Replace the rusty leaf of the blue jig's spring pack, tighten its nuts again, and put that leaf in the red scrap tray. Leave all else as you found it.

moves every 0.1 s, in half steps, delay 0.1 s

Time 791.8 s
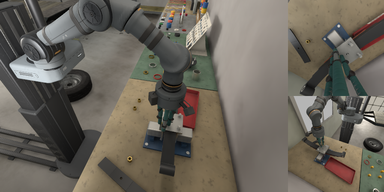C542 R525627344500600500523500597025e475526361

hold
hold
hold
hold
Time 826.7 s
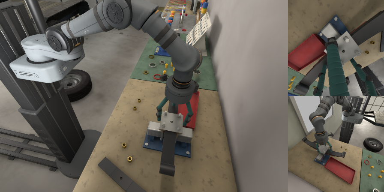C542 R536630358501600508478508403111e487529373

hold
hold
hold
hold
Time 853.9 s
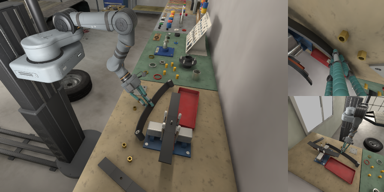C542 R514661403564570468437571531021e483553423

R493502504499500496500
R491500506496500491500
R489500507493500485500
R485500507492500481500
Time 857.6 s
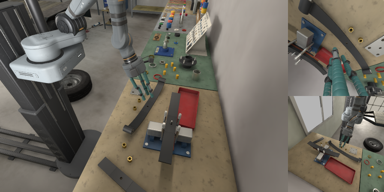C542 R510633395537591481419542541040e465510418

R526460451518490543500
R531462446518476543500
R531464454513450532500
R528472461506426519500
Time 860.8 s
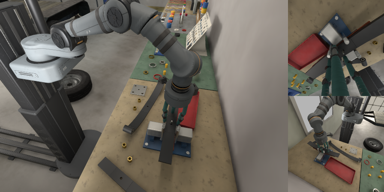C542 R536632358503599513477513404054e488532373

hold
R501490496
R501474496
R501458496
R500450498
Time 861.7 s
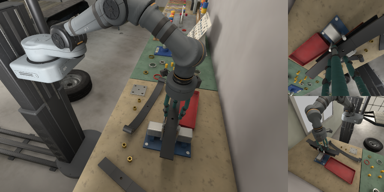C542 R536620357503599513478514404053e485524374

R463464519
R438482533
R423494540498498502500
R417500541
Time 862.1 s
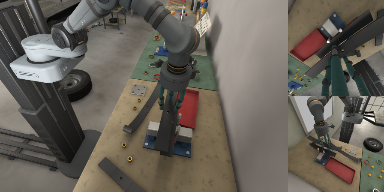C542 R527615362504599513478513403053e477513379

R423510538498498502500
R430520534500498502500
R426532537e483488524
R421542541e485490524
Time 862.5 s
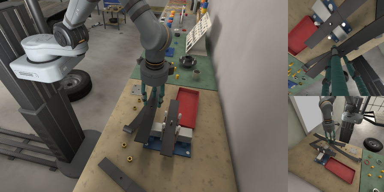C542 R513618369504599513479513403053e471506383

R416544546498498502500
R414542544498496502500
R415542542
R419544541
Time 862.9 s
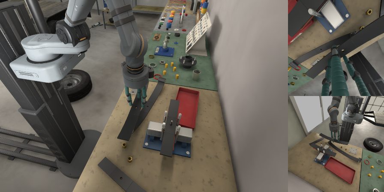C542 R493630380504599513481513403053e468505387

R428546537500498502500
R440548532
R452560523
R463572517
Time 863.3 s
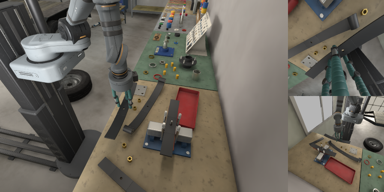C542 R480640387503599514482514403053e467510386

R474570510
R483560506
R490540502
R496522501
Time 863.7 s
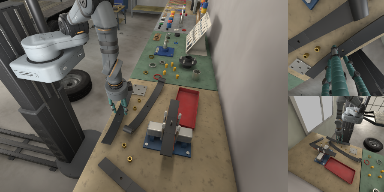C542 R474657389502599514482514403053e466525387

R500508498
hold
hold
hold
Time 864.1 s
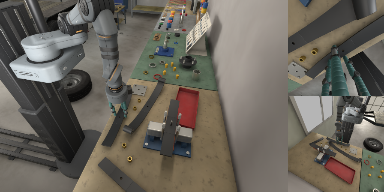C542 R473661389502599514481514403053e466529387

R498494500
R498494500496500501500
R498496500
R500498500
R500500500
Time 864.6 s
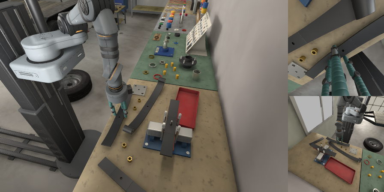C542 R473661390502599512481513403053e466529388

R500504500
R498506500
R498504500498500498500
R500500498
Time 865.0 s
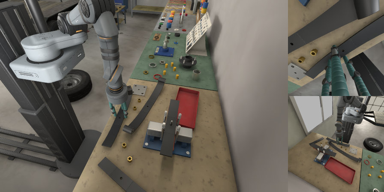C542 R473662390502599513482513403053e466531388

R500506500500498500500
R500500498
R500496498500500500500
hold
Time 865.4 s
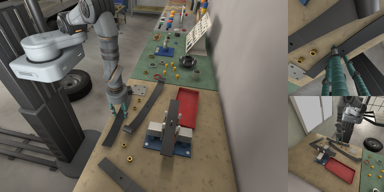C542 R473662390502599512482513402053e466531388

R500496500
hold
hold
hold
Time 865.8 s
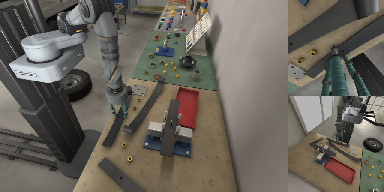C542 R473663389502599512482513403053e466531388

R500500500
hold
hold
R500500500500500498510
hold
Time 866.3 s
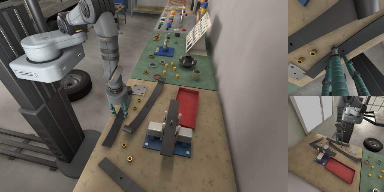C542 R473663389502599512482513403053e466531388

hold
hold
R500496500
R500478500
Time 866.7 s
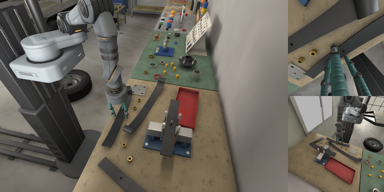C542 R473662389503599512482512402063e465531388

R502460500
R511444495
R524438488
R546438477
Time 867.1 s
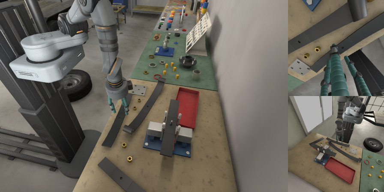C542 R475652389503599512482512402064e465523389

R562440467502500502500e530446481
R569440462502502502500
R573438461
R573438461500502500500
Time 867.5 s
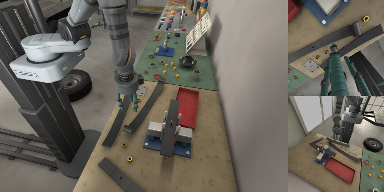C542 R491637381502599512481512403064e471509386

R576440462
R576440462500502500500
R576440462
R572446463502502500500
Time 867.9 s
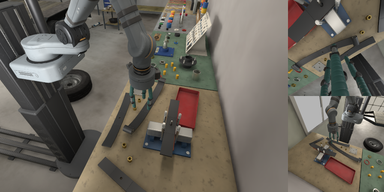C542 R507624373502599512480512403064e471507385

R564454467
R557470471500502498500
R556488475
R565498471
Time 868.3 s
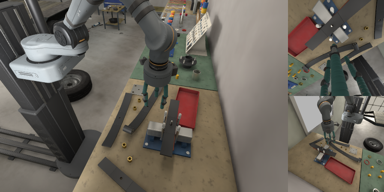C542 R518617367502599512479513403064e474509383

R574500463
R570500464500502498500
R555504471
R535510484
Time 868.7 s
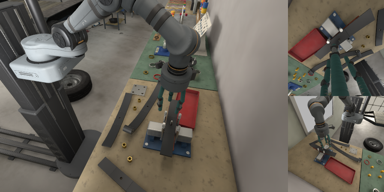C542 R532617359502599512478513403064e482519377

R521522491
R509544496
R504562499
R502558500
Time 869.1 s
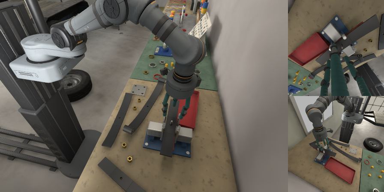C542 R536626358503599512478513403064e487528374

R500544500
R500532500
R500524498500500500485
R500512498
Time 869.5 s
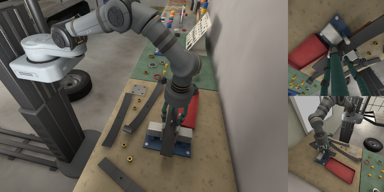C542 R536633358503599512478513403064e488532373

R500504498
hold
hold
hold
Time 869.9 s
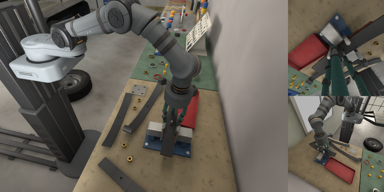C542 R536634358503599513478513403054e489533373

R501490496
R501474496
R500458498
R498450498498500498505
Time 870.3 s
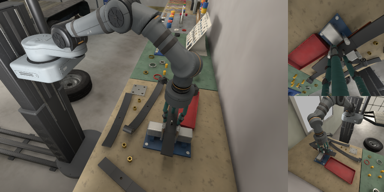C542 R536632358503599513478514403054e488532373

R498448498
R500446498
R502446500
R502448508
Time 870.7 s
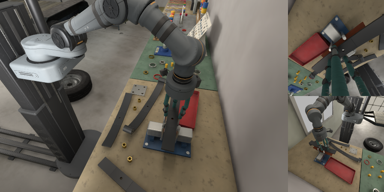C542 R536621357503599513478513403054e486526374

R499460533498502500500
R502474561498504500500
R504488589498506500500
R506496605498508500500
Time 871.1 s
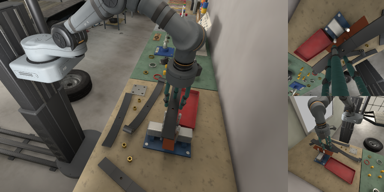C542 R537614366504599513476513404054e484521379

R505500612498508502500
R503502610500508502500
R504502606500510500500
R503504602500510500500
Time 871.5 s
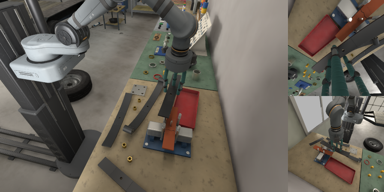C542 R539616391504599513469513406054e485516394

R502504590498506500500
R502512571498504500500
R501536551500504500500
R501562539500504500500
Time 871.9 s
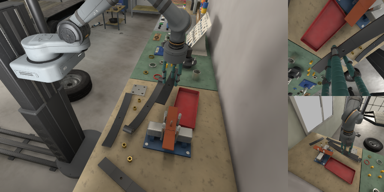C542 R540619409505599512464513408054e485515407

R501584531
R501596531498502500500
R498600529
R500596527
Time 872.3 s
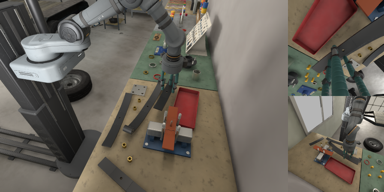C542 R540642417505599512461513409054e494528413

R500584518
R499568513
R499546506
R498526500
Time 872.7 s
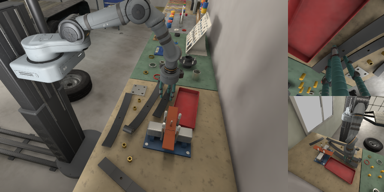C542 R540659421505599512461513409054e498540415

R498510498
hold
hold
hold
hold
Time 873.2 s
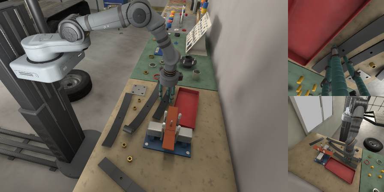C542 R540661420505599512462513409054e499542415

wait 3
R498494498498498500500
R498498498498494500500
R498502500498494500500
R500504500
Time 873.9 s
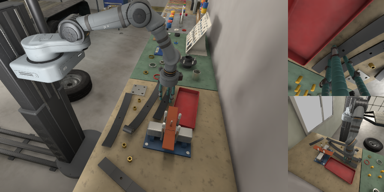C542 R540661420505599512464513407054e499542415

R500504500
R498504498
hold
hold
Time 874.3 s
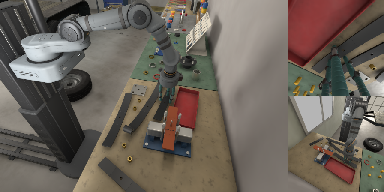C542 R540662420505599512465513407054e499543415

R500496500
hold
hold
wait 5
R498500500500500500510
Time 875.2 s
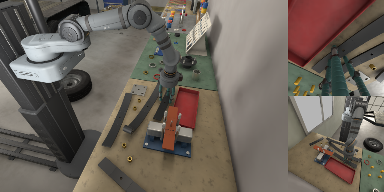C542 R540662421505599512465513407054e499543415

hold
hold
R500500500
R500498500
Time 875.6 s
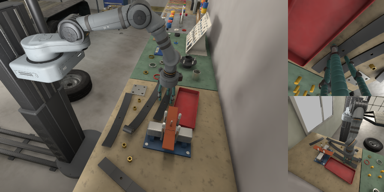C542 R540662421505599512465513407064e499543415

R500484500
R498468498500498500500
R498448490
R498434480
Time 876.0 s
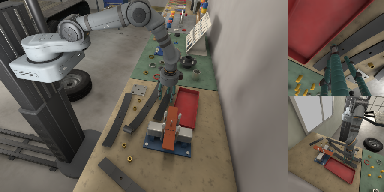C542 R540659421505599512465513407064e499540415

R496432456500498502500
R497436433500496502500
R496440419500494502500
R495438417500494502500
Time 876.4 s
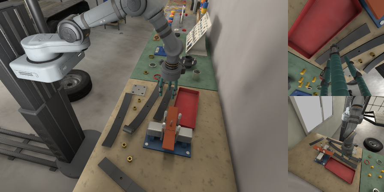C542 R540644412505599512467513406064e494530409

R495438417500494500500
R495438415500494500500
R494442411500496502500
R496446411500496502500
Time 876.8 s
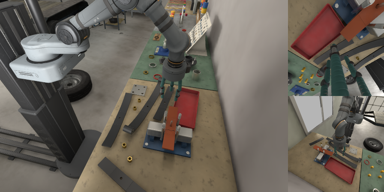C542 R538630393504599512471513405064e489522397

R496450411500494500500
R495456415500494500500
R496468427500496500500
R498482439500496500500
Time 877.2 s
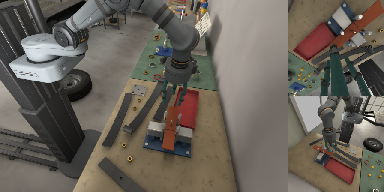C542 R537619373504599513475513404064e485520384

R497492443
R498500447
R497512462498498500500
R499526480
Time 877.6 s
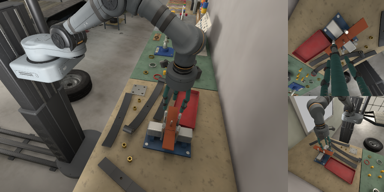C542 R536616360503599513477513404064e484522376

R503548495500500500500
R500568500
R500564500
R500550500
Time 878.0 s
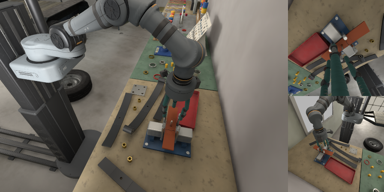C542 R536627358503599513478513403064e487528373

R500536500
R500526500500500498485
R500512500
R500504498
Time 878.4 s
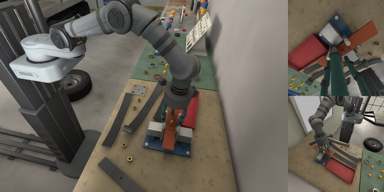C542 R536635358503599513477513403064e489533372

hold
hold
hold
hold
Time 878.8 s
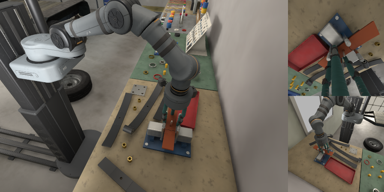C542 R536636358504599513478513403054e489533372

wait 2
R500488498
R500472498
R500458498
R498452498498500500505
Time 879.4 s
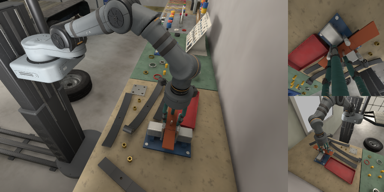C542 R536634358503599514478514404053e488531372

R498454498
R500450498498500500500
R500448498
R502448502
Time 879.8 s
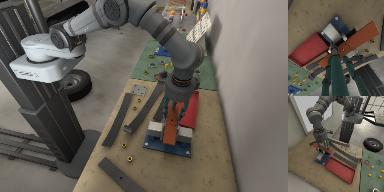C542 R536624357503599513478513403053e486526373

R507456515
R518464533
R535480562498502498500
R546494584497506495500
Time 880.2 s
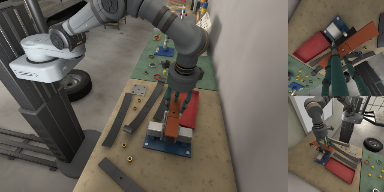C542 R538615361503599513478513403053e485523376

R553502597496506493500
R554500594497506495500
R551500591499506494500
R548502583499506494500
